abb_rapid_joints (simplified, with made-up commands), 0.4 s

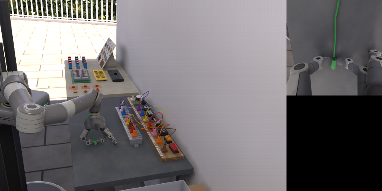R joints 52 91 80 129 113 -99 -103, 452 90 13, 1 1 -100, 86 51 1, 9, tips 0 -19 157, 30 109 169, 0 14 160, -30 109 169. Torso joints 772. Base. Camera 910 -1108 863, -15 91 -39, 98 19 6
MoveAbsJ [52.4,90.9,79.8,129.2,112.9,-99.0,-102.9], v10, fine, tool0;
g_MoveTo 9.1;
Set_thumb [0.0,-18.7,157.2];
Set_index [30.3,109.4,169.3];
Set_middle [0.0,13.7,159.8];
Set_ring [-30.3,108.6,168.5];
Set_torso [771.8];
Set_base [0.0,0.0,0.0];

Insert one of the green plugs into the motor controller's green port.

MoveAbsJ [52.3,88.0,83.0,129.5,117.9,-100.1,-102.6], v80, fine, tool0;
g_MoveTo 0.0;
Set_thumb [0.0,-14.1,155.1];
Set_index [30.3,100.1,174.9];
Set_middle [0.0,5.7,155.8];
Set_ring [-30.3,95.0,175.4];
Set_torso [773.0];
